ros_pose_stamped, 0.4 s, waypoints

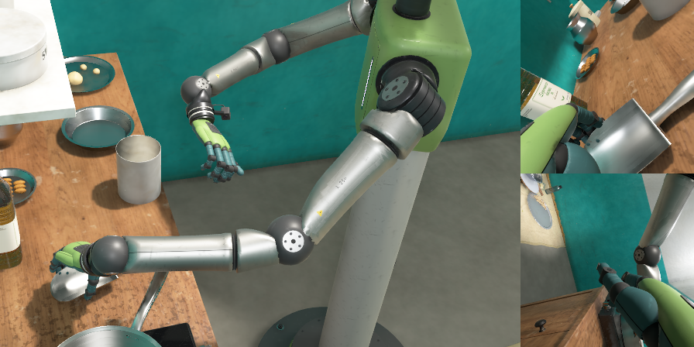R 444 149 124, 17 63 -76, -76 57 31, 0, tips 65 96 80, 23 80 105, 5 84 111, -13 78 106, -31 69 92. L 672 421 37, 21 4 -98, -64 76 -11, 65, tips 17 -9 125, 21 -94 127, 3 -84 125, -12 -87 122, -27 -89 109. Camera 323 1380 1179, 0 -77 -64, -99 -8 9
right_pose: {position: {x: 0.4442, y: 0.1494, z: 0.1236}, orientation: {x: -0.372, y: 0.861, z: 0.272, w: 0.214}}
right_gripper: {position: 0.0000}
right_thumb: {thumb_x: 0.0646, thumb_y: 0.0956, thumb_z: 0.0796}
right_index: {index_x: 0.0228, index_y: 0.0804, index_z: 0.1048}
right_middle: {middle_x: 0.0047, middle_y: 0.0842, middle_z: 0.1110}
right_ring: {ring_x: -0.0134, ring_y: 0.0784, ring_z: 0.1056}
right_little: {little_x: -0.0314, little_y: 0.0687, little_z: 0.0916}
left_pose: {position: {x: 0.6721, y: 0.4206, z: 0.0367}, orientation: {x: -0.346, y: 0.932, z: -0.019, w: 0.104}}
left_gripper: {position: 0.0647}
left_thumb: {thumb_x: 0.0169, thumb_y: -0.0093, thumb_z: 0.1247}
left_index: {index_x: 0.0206, index_y: -0.0938, index_z: 0.1273}
left_middle: {middle_x: 0.0035, middle_y: -0.0842, middle_z: 0.1254}
left_ring: {ring_x: -0.0123, ring_y: -0.0871, ring_z: 0.1218}
left_little: {little_x: -0.0271, little_y: -0.0885, little_z: 0.1094}

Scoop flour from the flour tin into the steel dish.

right_pose: {position: {x: 0.4441, y: 0.1494, z: 0.1237}, orientation: {x: -0.372, y: 0.861, z: 0.272, w: 0.214}}
right_thumb: {thumb_x: 0.0647, thumb_y: 0.0955, thumb_z: 0.0796}
right_index: {index_x: 0.0228, index_y: 0.0811, index_z: 0.1052}
right_middle: {middle_x: 0.0047, middle_y: 0.0840, middle_z: 0.1109}
right_ring: {ring_x: -0.0134, ring_y: 0.0783, ring_z: 0.1056}
right_little: {little_x: -0.0314, little_y: 0.0685, little_z: 0.0915}
left_pose: {position: {x: 0.6548, y: 0.3795, z: 0.0951}, orientation: {x: -0.342, y: 0.924, z: 0.019, w: 0.167}}
left_gripper: {position: 0.0492}
left_thumb: {thumb_x: 0.0156, thumb_y: -0.0333, thumb_z: 0.1217}
left_index: {index_x: 0.0206, index_y: -0.0864, index_z: 0.1284}
left_middle: {middle_x: 0.0041, middle_y: -0.0710, middle_z: 0.1231}
left_ring: {ring_x: -0.0118, ring_y: -0.0823, ring_z: 0.1217}
